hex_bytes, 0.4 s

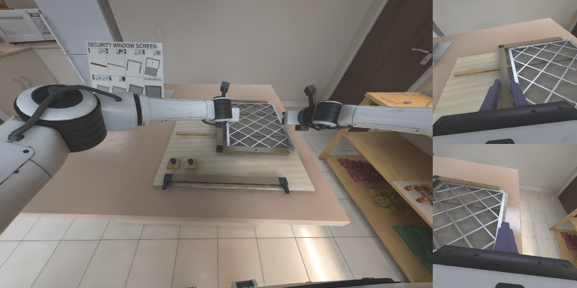R 312 389 536, 3 64 76, 100 0 -4, 0. L 17 381 545, 2 64 77, 100 0 -3, 29. Base. Head -5 45. Camera 1317, 0 71 71, 100 0 0

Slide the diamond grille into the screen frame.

800800800800800800FFC85A7F27B6800800800FF9800800800800800
